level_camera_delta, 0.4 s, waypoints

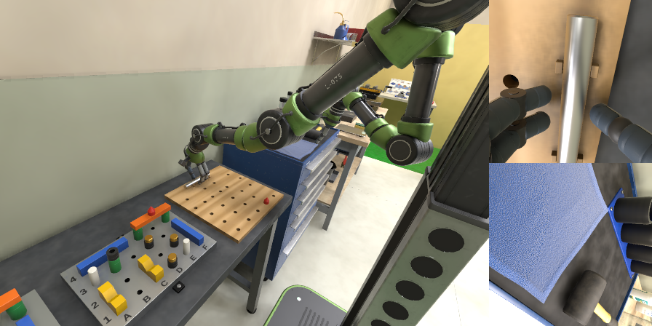R 384 345 1098, -33 67 67, -29 -74 60, 126, tips 0 -75 146, 12 74 147, -12 74 147. L -141 551 854, 12 99 5, -82 7 56, 30, tips 0 24 145, 12 -23 147, -12 -23 147. Base. Camera 1439, 5 47 88, 99 -11 0

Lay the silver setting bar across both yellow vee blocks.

R500500500t500500500i500500500m500500500 L500509501500500500501t500500500i500499500m500499500 B500500500
